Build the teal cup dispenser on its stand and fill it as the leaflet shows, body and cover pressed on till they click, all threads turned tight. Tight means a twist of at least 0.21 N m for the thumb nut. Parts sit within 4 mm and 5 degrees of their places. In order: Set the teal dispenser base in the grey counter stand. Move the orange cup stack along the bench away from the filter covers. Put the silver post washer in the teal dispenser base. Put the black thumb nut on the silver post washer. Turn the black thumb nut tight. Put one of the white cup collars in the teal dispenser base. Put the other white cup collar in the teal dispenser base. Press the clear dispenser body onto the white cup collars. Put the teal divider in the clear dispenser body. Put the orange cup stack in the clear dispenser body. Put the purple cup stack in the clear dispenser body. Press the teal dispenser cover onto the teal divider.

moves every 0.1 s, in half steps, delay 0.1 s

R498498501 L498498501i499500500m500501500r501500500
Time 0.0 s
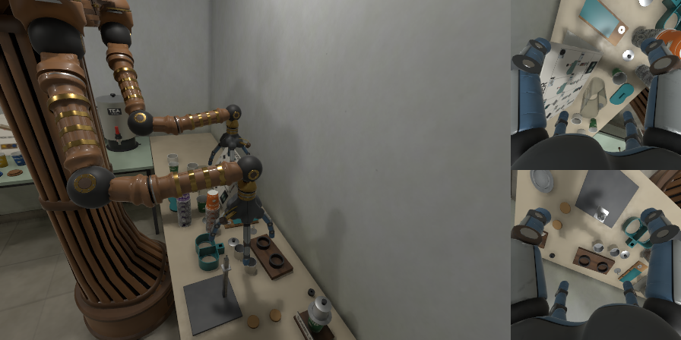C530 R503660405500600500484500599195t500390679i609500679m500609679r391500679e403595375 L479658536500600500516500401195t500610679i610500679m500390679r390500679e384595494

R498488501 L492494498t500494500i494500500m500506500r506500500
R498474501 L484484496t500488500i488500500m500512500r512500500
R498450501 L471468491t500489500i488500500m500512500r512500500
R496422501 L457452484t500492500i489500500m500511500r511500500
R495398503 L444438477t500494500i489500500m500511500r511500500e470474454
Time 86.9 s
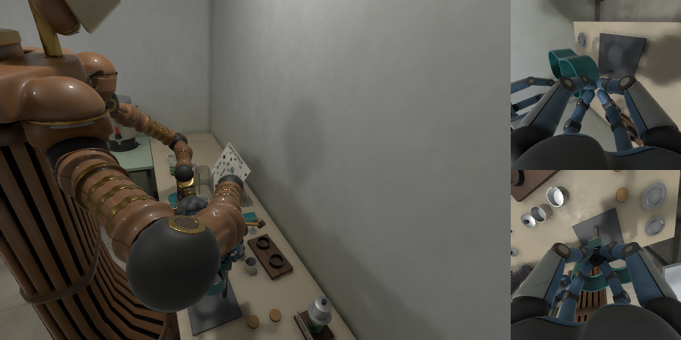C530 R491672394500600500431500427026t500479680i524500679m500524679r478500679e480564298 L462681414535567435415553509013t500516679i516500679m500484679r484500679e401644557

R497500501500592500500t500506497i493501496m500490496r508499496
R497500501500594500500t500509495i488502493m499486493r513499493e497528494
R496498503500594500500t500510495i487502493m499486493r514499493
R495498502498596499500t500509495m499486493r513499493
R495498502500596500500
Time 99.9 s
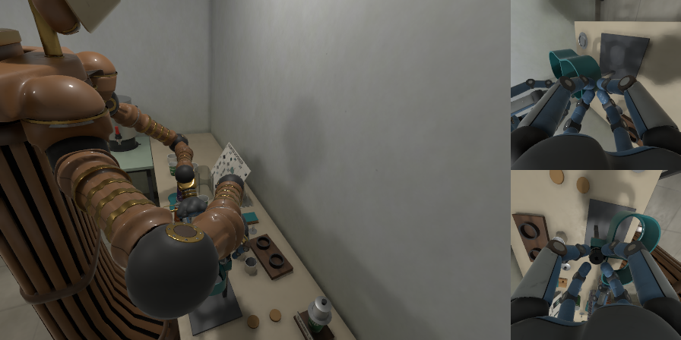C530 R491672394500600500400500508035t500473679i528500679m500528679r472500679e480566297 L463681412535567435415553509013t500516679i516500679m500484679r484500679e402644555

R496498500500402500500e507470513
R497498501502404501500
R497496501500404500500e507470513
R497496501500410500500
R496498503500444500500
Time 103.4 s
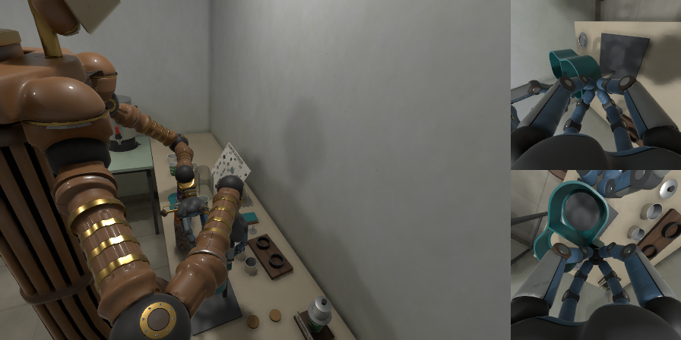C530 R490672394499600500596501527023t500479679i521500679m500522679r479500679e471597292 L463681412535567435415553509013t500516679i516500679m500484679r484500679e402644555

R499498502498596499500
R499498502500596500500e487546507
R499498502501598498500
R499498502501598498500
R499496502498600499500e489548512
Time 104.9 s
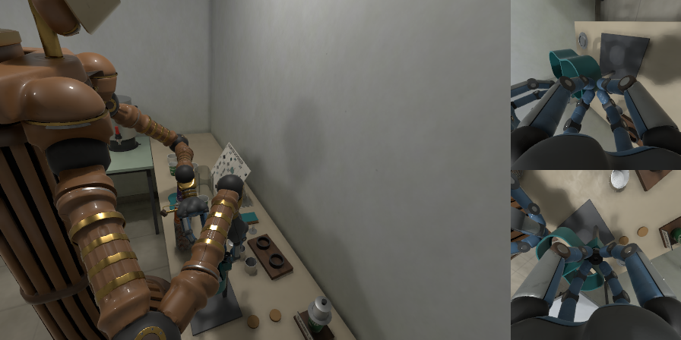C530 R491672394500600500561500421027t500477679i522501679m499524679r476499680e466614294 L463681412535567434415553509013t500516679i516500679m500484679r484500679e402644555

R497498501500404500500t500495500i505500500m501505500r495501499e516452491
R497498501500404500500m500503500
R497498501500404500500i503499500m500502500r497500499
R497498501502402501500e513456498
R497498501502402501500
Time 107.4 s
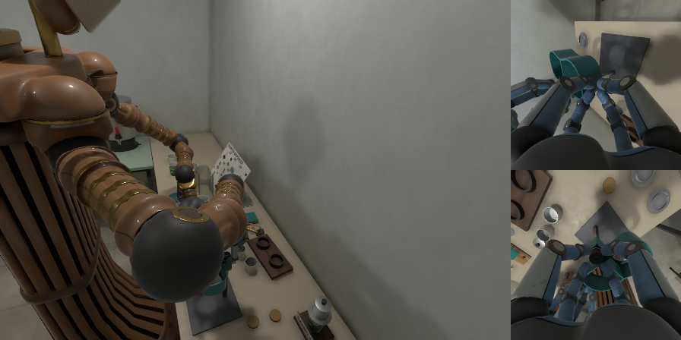C530 R491672394500600499415499447036t500472679i528500678m500528679r472500679e481561299 L463681412535567435415553509013t500516679i516500679m500484679r484500679e402644555

R497496501502422501500e502476508
R498498499501462498500
hold
R497498501500500500500
hold
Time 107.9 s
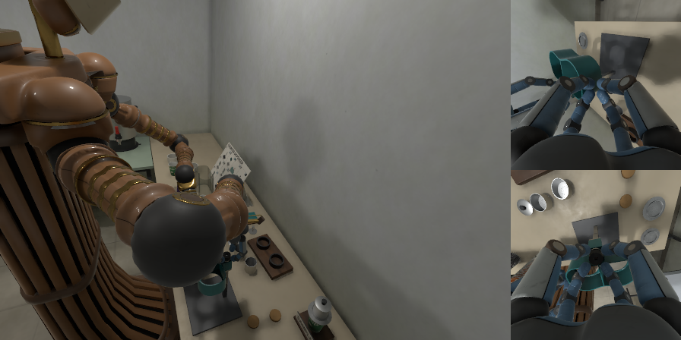C530 R491672394500600500447500415036t500472679i528500678m500528679r472500679e481556301 L463681412535567434415553509013t500516679i516500679m500484679r484500679e402645555

hold
R497498501500504500500t500505500i496500500m500495500r505500500
R497498501500508500500
R496500500500510500500t500505500i496500500m500495500r505500500
R496502500500516500500t500505500i496500500m500495500r505500500
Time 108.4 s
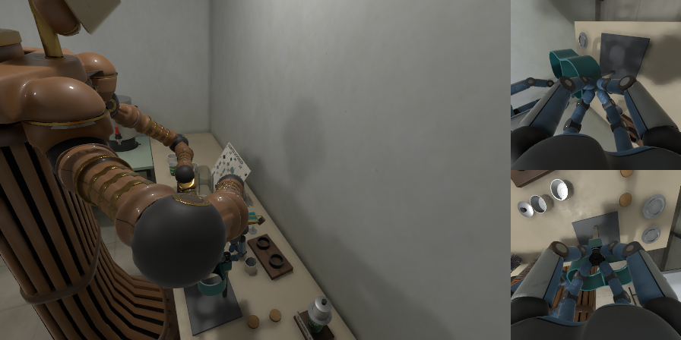C530 R491672394500600500444500417028t500477679i525500679m500524679r476500679e482557301 L463681412535567434415553509013t500516679i516500679m500484679r484500679e402644555

R497502501500546500500t500505500i496500500m500500499r505500500
R499500502500578500500t500500499i495500500m500501499r500501500
R497502501500594500500t500503499i497500499m500495498r504500498e498528495
R497502501498598499500t500506497i493500496m499488496r509499496
R497500501498598499500t500510495i488501493m499484493r514499493
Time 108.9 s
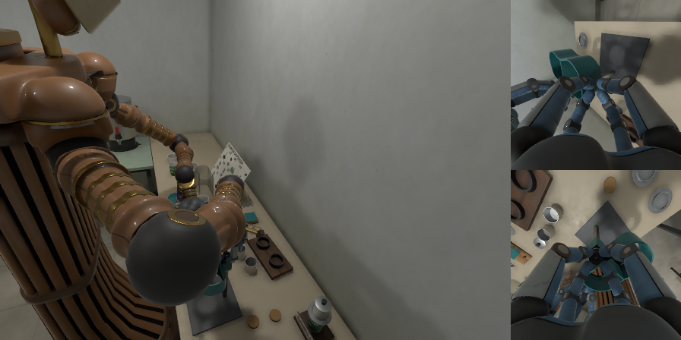C530 R491672394499600500410500456026t500478679i522500680m500524679r478501679e480561298 L463681412535567435415553509013t500516679i516500679m500484679r484500679e402644555

R497500501500598500500i487501493r514499493
R497500501500598500500
R496500503500598500500e495534493
R496500503498598499500 Le505496503
R496498503498598499500
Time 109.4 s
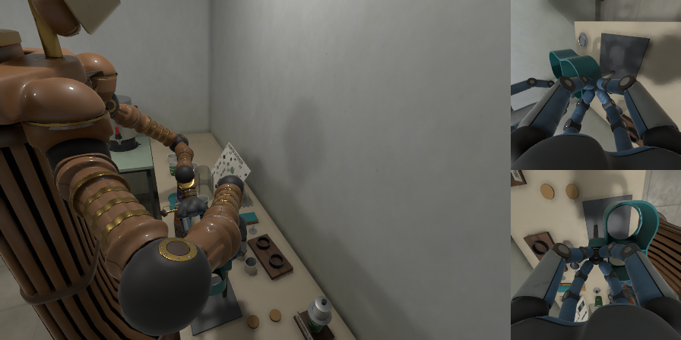C530 R491672394500600500416500554023t500479679i522500678m500522679r479500679e478570295 L463681412535567435415553509013t500516679i516500679m500484679r484500679e402645555

R496500503500596500500
R496498503500596500500
R498498504500596500500
R498500504500598500500e493540496
R498498504500598500500
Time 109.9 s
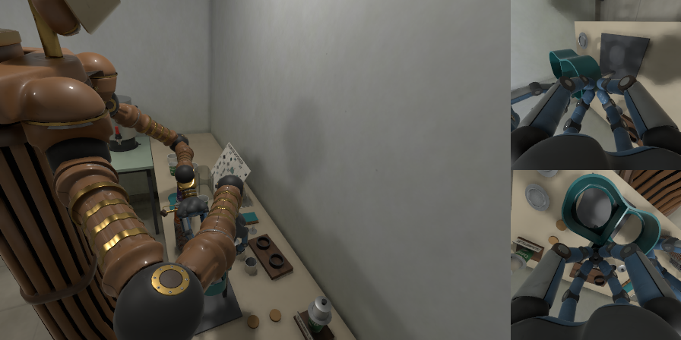C530 R491672394500600500492500600023t500479679i522499678m500521679r479499679e476581293 L463681412535567435415553509013t500516679i516500679m500484679r484500679e403644555

R498498504500596500500
R499500502500596500500e490540497
R499498502498598499500
R498498504498598499500
R498498504501596498500e488542501
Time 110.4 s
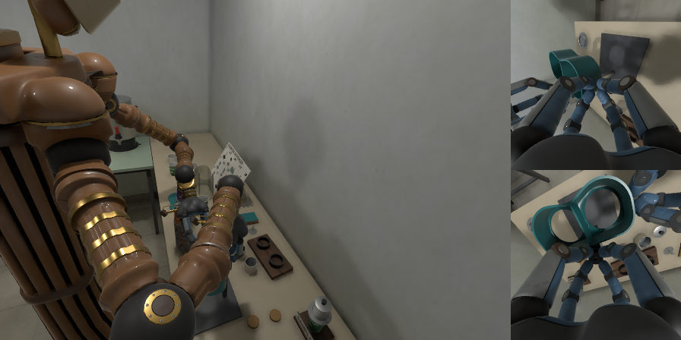C530 R491672394500600500575501566023t500479679i522499678m500521679r479499679e473591292 L463681412535567435415553509013t500516679i516500679m500484679r484500679e403644555

R499498502501596498500
R499498502500596500500
R498498504500598500500t500510495m500487494e490544506
R498498504500598500500
R499498502500596500500
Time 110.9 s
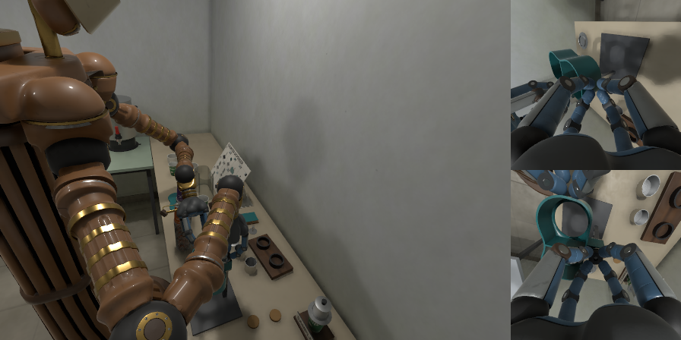C530 R490672394499600500599501490023t500479679i521499678m500521679r479499679e470603292 L463681412535567435415553509013t500516679i516500679m500484679r484500679e403644555

R499498502499596497500
R499498502499598497500e487546511
R499498502500602500500
R499498502500580500500
R499498502498538499500
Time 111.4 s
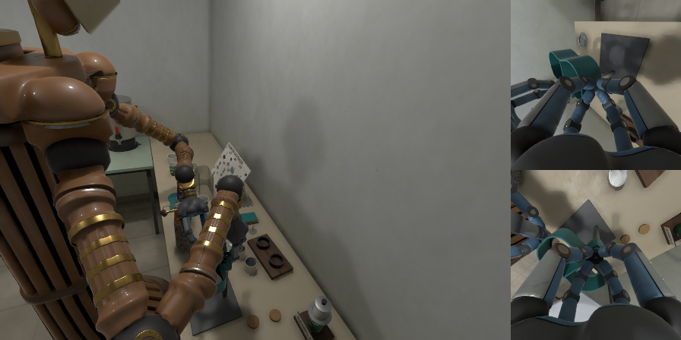C530 R490672394499600500544501410023t500479679i521498678m502522679r479501679e465617294 L463681412535567435415553509013t500516679i516500679m500484679r484500679e403644555

Ri488504493m496486493r513496493
hold
R499498502501500498500i488506493m495486493r513494493
hold
hold
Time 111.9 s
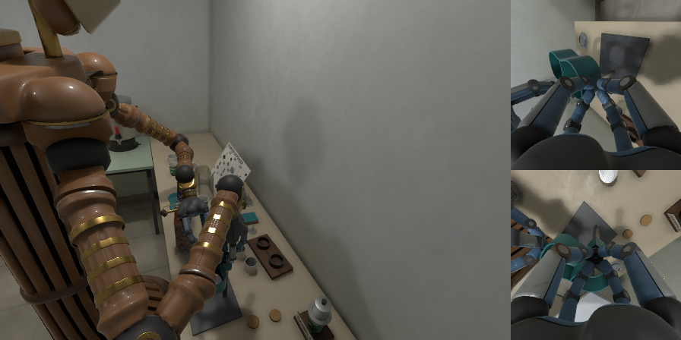C530 R490672394500600500536500407023t500479679i521497678m503522679r478502679e464620295 L463681412535567435415553509013t500516679i516500679m500484679r484500679e403644555

R499498502500496500500t500505498i494503497m497493497r507497497e511480497
R499496502500488500500t500501500i500499500m501500500r500501500e518458492
R497496501500472500500t500499500i501500500m500501500r499500500e522442489
R497496501500452500500t500498500i502500500m500501500r499500500
R497496501500428500500t500498499i502500499m500502499r499500499e515456492
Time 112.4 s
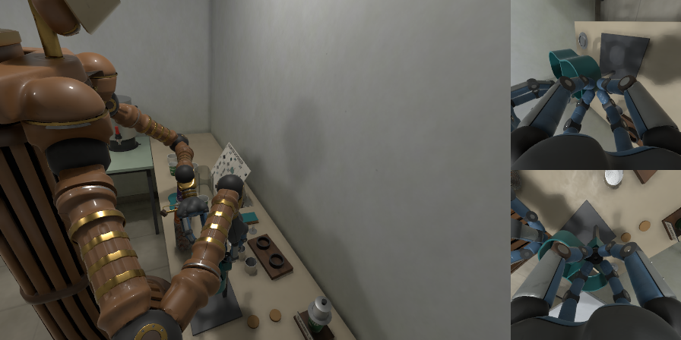C530 R491672394500600500546500411026t500478680i522497678m502523680r477502680e467612294 L463681412535567434415553509013t500516679i516500679m500484679r484500679e403644555

R497496501501410498500t500497500i503500500m500503500r497500500
R497496501501404498500t500496500i504501501m499505500r496499500
R496498500500404500500i503502501m498504500e515452497
R496498500499404502500i502502501m498502500
R497498501502404501500r499499500
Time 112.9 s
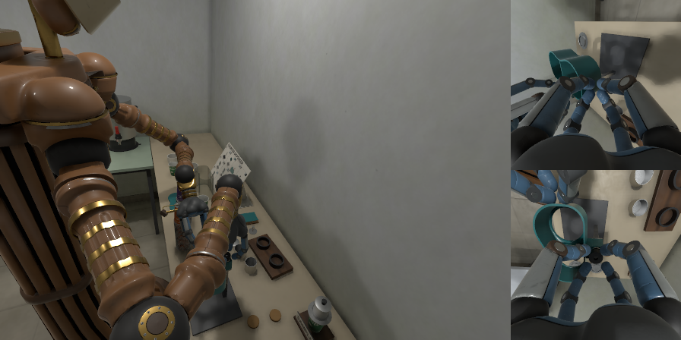C530 R490672394500600499598500481036t500473679i526499678m501528679r473501679e471600292 L463681412535567435415553509013t500516679i516500679m500484679r484500679e403644555

R499498502502404501500e512456499
R497498501500404500500i501501500
R497498501500402500500
R497498501500402500500
R497498501500404500500e514458508
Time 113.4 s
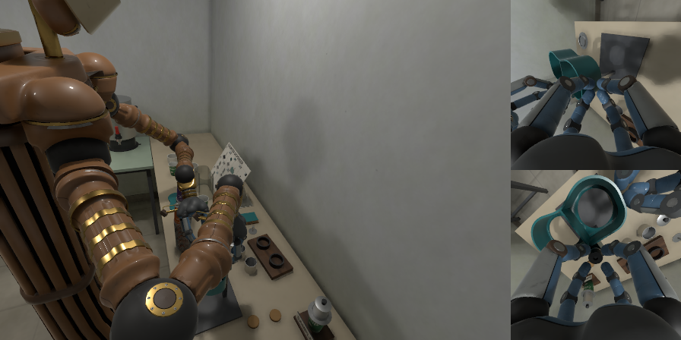C530 R490672394500600500580500560036t500473679i527500679m500528679r472500679e474588292 L463681412535567434415553509013t500516679i516500679m500484679r484500679e403644555

R497498501500404500500
R497496501500404500500
R497498501500404500500
R497498501500404500500e511462508
R497498501500404500500
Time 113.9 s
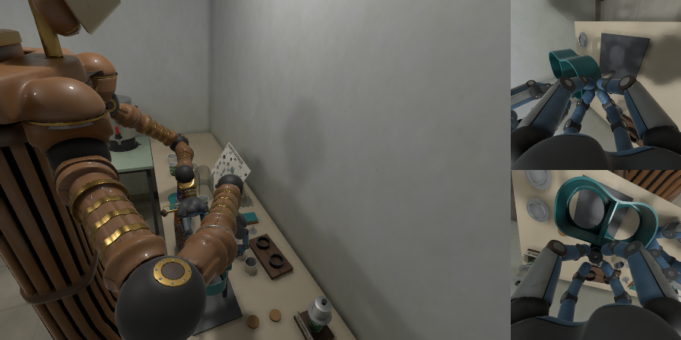C530 R491672394500600500492500600036t500473679i528500679m500528679r472500679e477578294 L463681412535567435415553509013t500516679i516500679m500484679r484500679e403644555

R497498501500402500500
R497498501500422500500
R497496501500460500500
hold
hold
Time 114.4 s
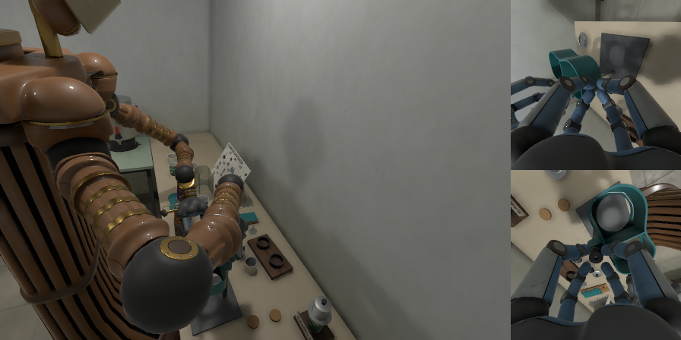C530 R491672394500600500433500575036t500473679i528500679m500528679r472500679e479570296 L463681412535567435415553509013t500516679i516500679m500484679r484500679e403644555

R497500501500506500500t500503500i498500500m500497500r503500500
R497500501500510500500t500506500i495500500m500494500r506500500
R497502501500510500500m500494499
R497502501501514498500t500506500i495500500m500493499r507500499
R497502501501546498500t500501500i495500500m500494500r507500500e499514502
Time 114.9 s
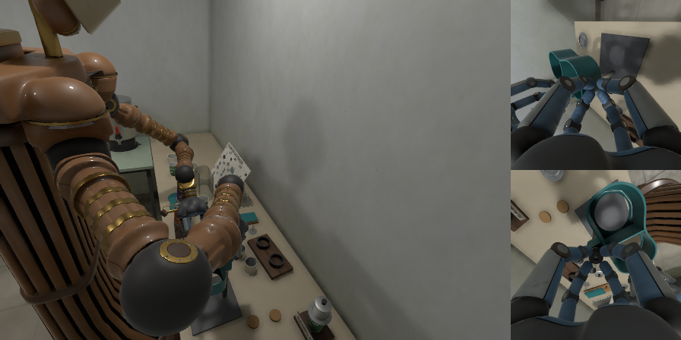C530 R491672394500600500438500578027t500477679i524500679m500524679r477500680e478571295 L463681412535567435415553509013t500516679i516500679m500484679r484500679e403644555

R496500500500580500500t500502499i498500499m500498499r502500499
R497500501500594500500t500506496i494501496m498494496r506498496
R497500501500596500500t500510495i489502494m497489494r512496493
R497500501500596500500t500511494i487502493m498487493r515496492e495534497
R496498503500598500500i487504493m496487493r513496493
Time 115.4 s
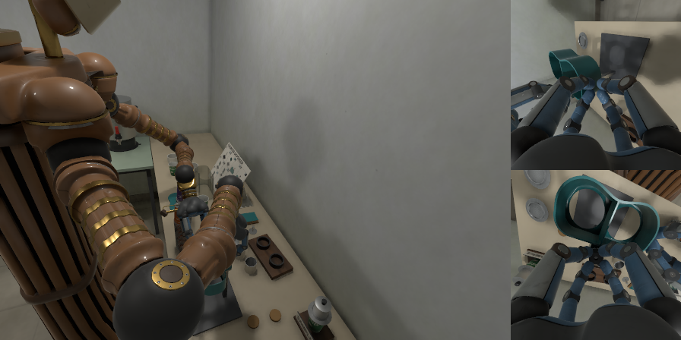C530 R491672394500600501510499599023t500479679i522498678m503521679r479502679e476579293 L463681412535567435415553509013t500516679i516500679m500484679r484500679e403644555

R496498503500598500500t500510495i487505493m494487493r512494493
R496498503500598500500i487507493m492487493
R497498501500598500500i489510494m490488493r513489493e491540500
R496500503500598500500i489510495m491488494r512488494
R496502503500598500500
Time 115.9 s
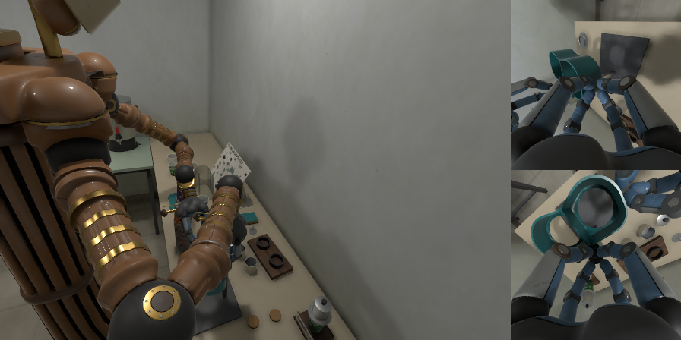C530 R490672394500600500580500560022t500479679i520496677m504520678r480505678e473589292 L463681412535567435415553509013t500516679i516500679m500484679r484500679e403644555

R496506500499596502500t500506497i498500499m498497499r506496497e492542502
R496510500499596502500
R495510502500598500500t500501500i496498498m501496498r505498498
R496510503500598500500t500501500i494500498m499495498r506496498
R496510503500600500500t500502499i493502497m497493497r507496497e487552507
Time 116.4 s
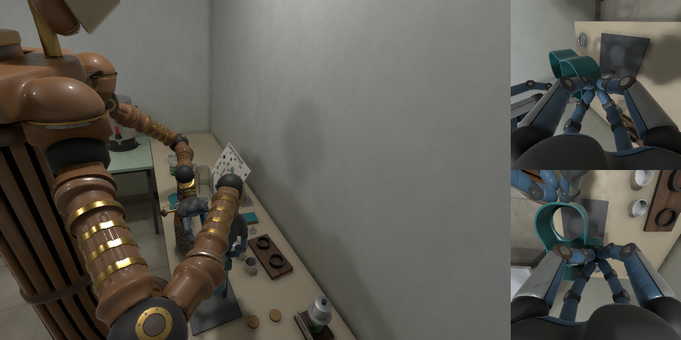C530 R490671394500600500593500464012t500485676i518497676m503517676r483504676e470600292 L463681412535567435415553509013t500516679i516500679m500484679r484500679e403644555

R496510503500602500500t500503499i492503496m496492496r509496496e486550509
R496510503500602500500e484556512
R496510503500586500500e485550510
R496510503500548500500
hold
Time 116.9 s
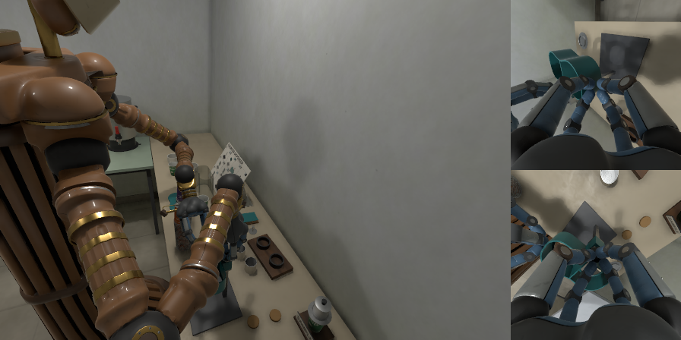C530 R490671394500600500535500406011t500486676i517495676m506516676r484507677e466613293 L463681412535567435415553509013t500516679i516500679m500484679r484500679e403644555

hold
R498508504500496500500i492504496m496492496r508496495
R498506504500490500500t500500499i495504497m496495497r505496497 Lm501499500
R498506504500472500500t500493501i502504500m496503500r497496500 Lm501499501
R498504504500450500500t500488503i509504502m496510502r490496502
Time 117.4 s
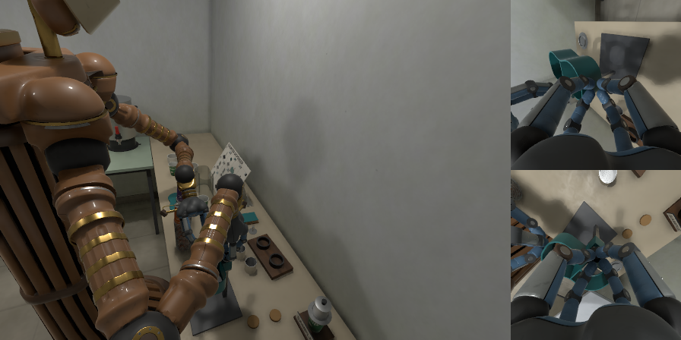C530 R490671394500600500538500408012t500485675i517496676m505517676r484506676e466613294 L463681412535567435415553509013t500516679i516500679m500484678r484500679e403644555

R496502503500428500500t500487504i511504503m496511503r489496503e514460494
R497502501500410500500i510502503m497512504r488495503 Lm501498501
R497500501500402500500i504501502m499505502r494496502
R496498500501402498500i501500501r498498501
R496498500501404498500m500499500r501500500e514450496
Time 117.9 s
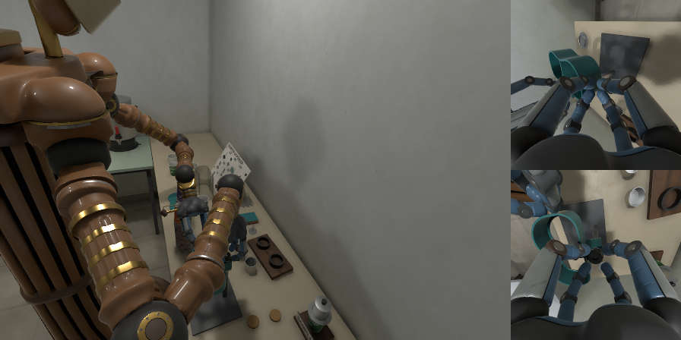C530 R491672394500600500592500460037t500472679i528500679m500529679r471500679e470604293 L463681412535567435415553509013t500517679i516500679m500484679r484500679e403644555

R497496501500404500500
R499498502499404502500
R497498501500404500500 Lm501498500
R497498501502404501500e511458501
R497498501500402500500
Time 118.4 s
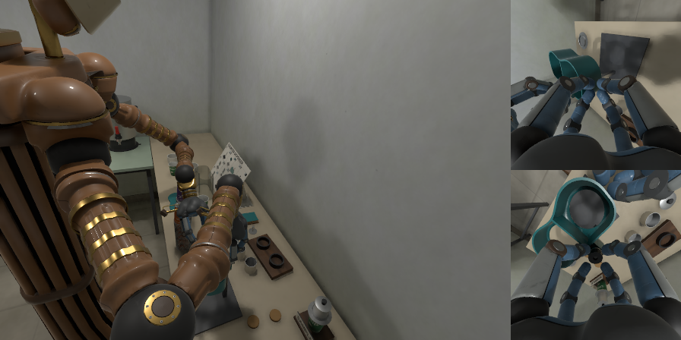C530 R490672394500600500587500549037t500472679i528500679m500528679r472500679e473592292 L463681412535567434415553509013t500517679i516500679m500484679r484500679e403644555

R497498501500402500500
R497498501500404500500 Lm501498501
R497498501500404500500e511464506
R497498501500404500500
R497498501500404500500
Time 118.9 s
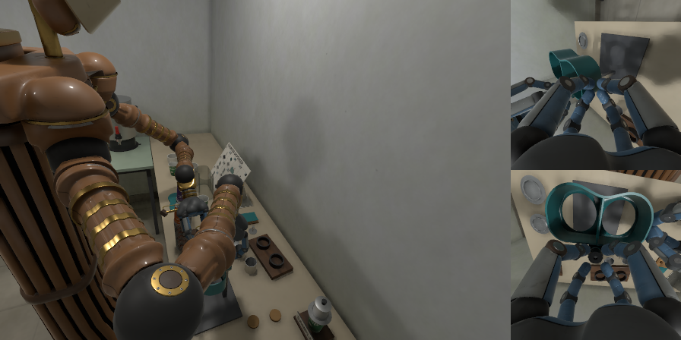C530 R490672394500600500514500599036t500472679i528500679m500528679r472500679e476581293 L463681412535567435415553509013t500517679i516500679m500484678r484500679e403644555

R497498501500404500500e512462507 Lm501498502
R497498501500404500500
R497498501500422500500
R497498501500460500500 Lm500498501
hold
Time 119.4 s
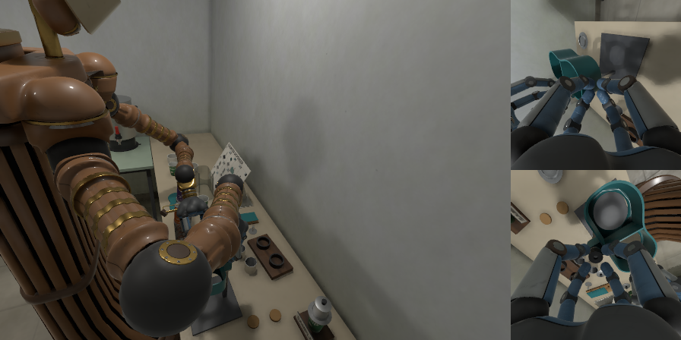C530 R490672394500600500438500578036t500472679i528500679m500528679r472500679e478572295 L463681412535567434415553509013t500517679i516500679m500484679r484500679e402644555

hold
hold
hold
R497498501500504500500t500506500i494500500m500495500r505500500
R497500501500508500500
R497502501500508500500t500506500i494500500m500494500r506500500
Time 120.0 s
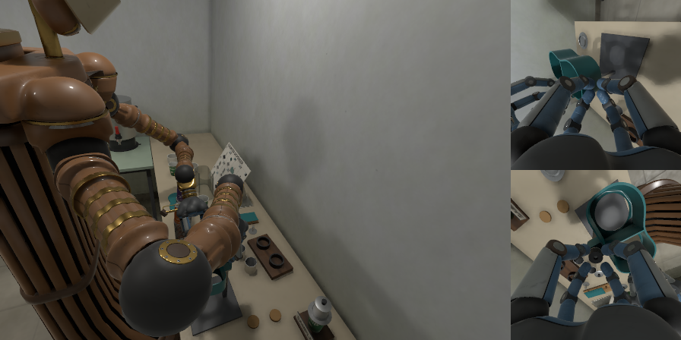C530 R490672394500600500437500578036t500472679i528500679m500528679r472500679e478571295 L463681412535567434415553509013t500517679i516500679m500484679r484500679e402644555

R497504501500514500500t500506500i494500500m500494500r506500500
R497502501500546500500t500500499i499500499m500494499r506500499 Lm501497501
R497502501501578498500t500504498i494500497m500495498r505500498e495528497
R497502501499594497500t500507495i490501494m499491494r509498494
R497500501498596499500t500511494i485502492m498487492r513497492
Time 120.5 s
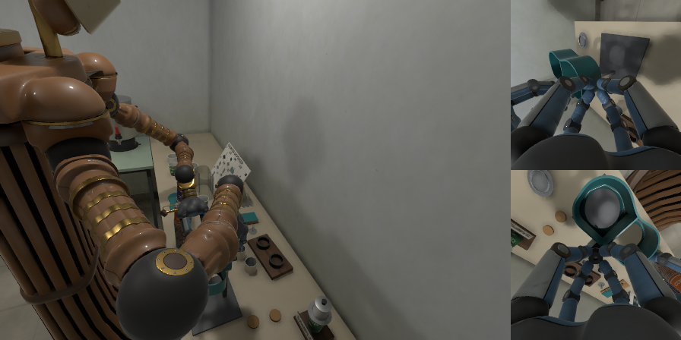C530 R490672394500600500469500595025t500477679i522499680m501522680r478502680e477575294 L463681412535567434415553509013t500517679i516500679m500484679r484500679e403644555

R497500501500596500500m495486493r513494493e493540496
R499498502500596500500i487507493m492487493r513491493
R496498503500596500500t500509496i487509494r512489494
R497498501500596500500i488511494m489488493e493536501
R499498502498580499500i489512495r513486493
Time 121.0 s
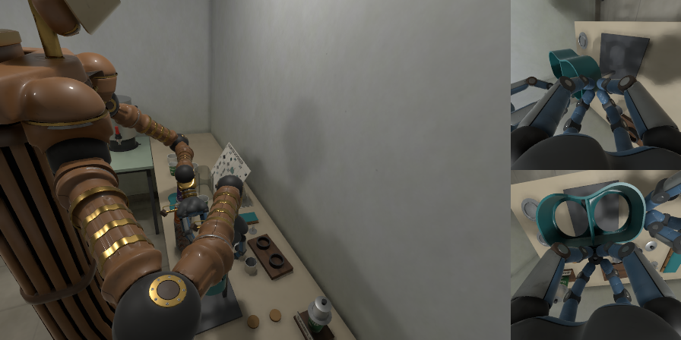C530 R490672394500600500555500583022t500479678i519494678m506520678r479507678e475586293 L463681412535567435415553509013t500517679i516500679m500484679r484500679e403644555

R497498501500496500500i490513495m487488494
hold
L497498501m501498501
Rt500510495i490504495m494489495
hold
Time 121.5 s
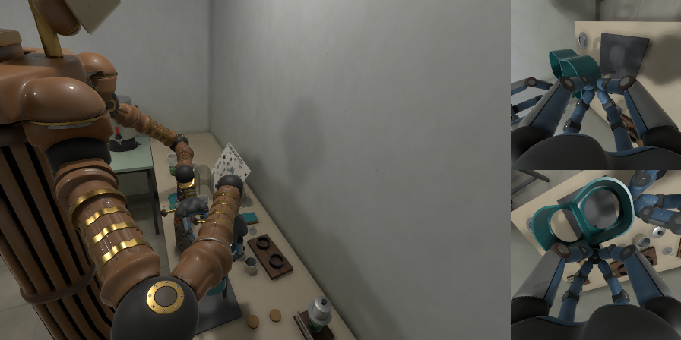C530 R490672394500600500568500574022t500478679i519503678m499520678r478500679e474588292 L463681412535567434415553509014t500517679i516500679m500483679r484500679e403644555

R497498501
Ri490502495
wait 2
Rt500511494i491501495m495490494r515495492
R497498501
Ri491500495 Lm502499500
hold
Rt500508496i496499498m498496498r511497494
R497500501500498500500t500504498i498500499m499498499r506499497 Lm501499501
R496502500500496500500t500501500i499500500m500499500r501500500
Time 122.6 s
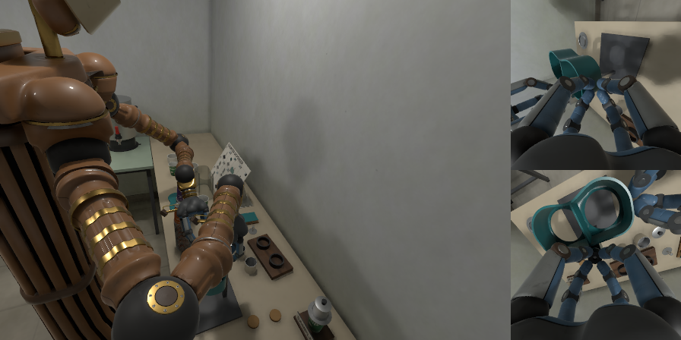C530 R490672394500600500567500574022t500478679i520502678m498519677r478499679e474587293 L463681412535567435415553509013t500517679i516500679m501484678r484500679e403644556

R496502500498486499500t500499500i500501500m500501500r499500500
R496500498498466499500t500499500i501500500r499499500
R496500498500446500500t500498499i502500499m500502499r498499499
R496500498500426500500t500497500i503499500m500502500r498500500 Lm500499501
R496500500500428500500t500496500i506498500m502505501r495501500e511468506
